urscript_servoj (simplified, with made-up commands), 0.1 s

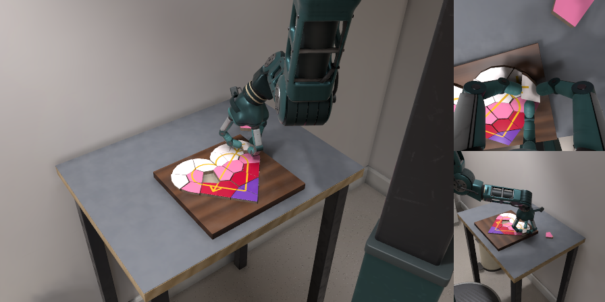R joints 55 7 74 40 -77 92, 336 -241 26, 0 0 -100, -91 -43 0, 27, tips 0 -22 136, 19 11 136, -19 11 136. Torso joints 830. Base. Camera -137 568 731, 44 -66 -61, -83 -55 0
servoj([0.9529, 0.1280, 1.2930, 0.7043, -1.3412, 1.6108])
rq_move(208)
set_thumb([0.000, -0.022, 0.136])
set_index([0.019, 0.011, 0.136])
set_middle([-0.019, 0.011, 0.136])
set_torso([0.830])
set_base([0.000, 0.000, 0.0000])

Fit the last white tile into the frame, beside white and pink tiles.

servoj([0.9537, 0.1283, 1.2771, 0.7069, -1.3298, 1.5988])
rq_move(234)
set_thumb([0.000, -0.020, 0.134])
set_index([0.015, 0.009, 0.134])
set_middle([-0.015, 0.009, 0.134])
set_base([0.000, 0.000, 0.0004])
